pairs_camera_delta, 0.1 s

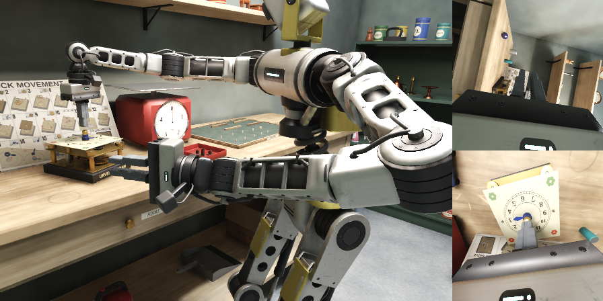R -440 -86 1031, -3 96 27, -40 24 -89, 0. L -198 28 609, -97 -9 22, 3 -96 -27, 12. Base. Camera 370, 3 -96 -27

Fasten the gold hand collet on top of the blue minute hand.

R: position x=+8 y=-2 z=-21 grip=+40 | L: position x=+0 y=+0 z=+0 rotation rx=+0.0 ry=+0.1 rz=+0.1 | base forward=+0 left=+0 turn_left=+0.0
